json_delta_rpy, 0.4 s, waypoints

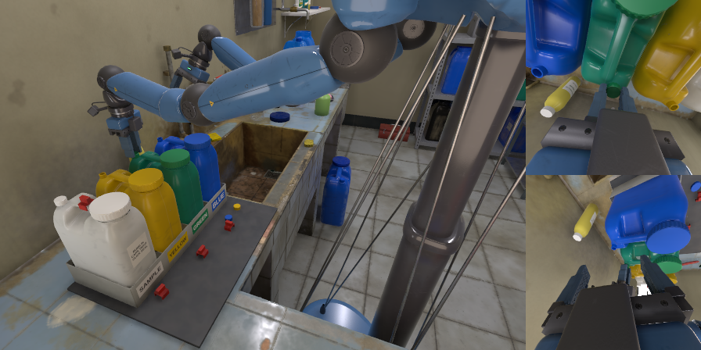R 696 8 726, 29 44 -85, -95 7 -29, 94. L 714 220 615, 0 0 -100, -31 95 -1, 26. Base. Camera -90 670 1039, 48 -70 -53, -83 -56 -1

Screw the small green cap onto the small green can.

{"right": {"position": {"x": -0.2, "y": 0.2, "z": -0.1}}, "left": {"position": {"x": -0.5, "y": 0.7, "z": 0.1}, "rotation": {"roll": 0.1, "pitch": -0.1, "yaw": -0.4}, "grip": 0.41}, "base": {"forward": -0.1, "left": 0.0, "turn_left": 0.0}}
